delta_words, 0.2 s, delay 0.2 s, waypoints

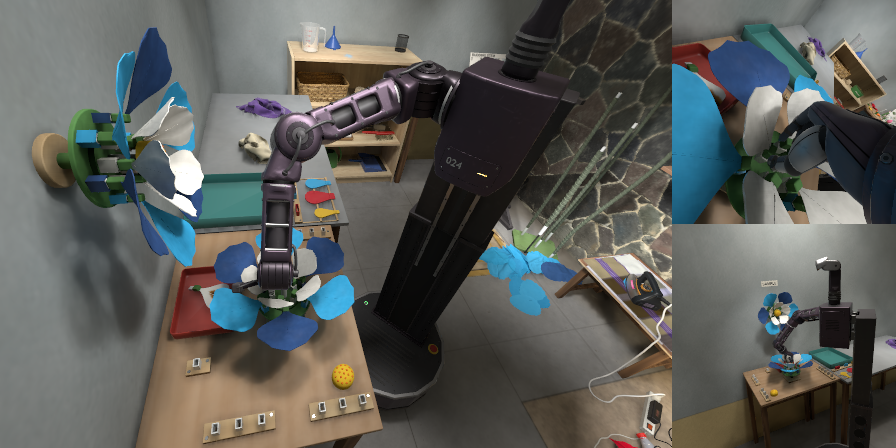R -103 669 445, 0 100 0, -20 0 98, 14, tips 13 20 104, 12 58 106, 6 36 62, -8 33 55, -18 33 48. Base. Camera 809, 7 70 71, 100 -10 0

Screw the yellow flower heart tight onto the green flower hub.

R up 58 cw 1 open 1t500500500i500500500m500500500r500500500l501500501 B500500500
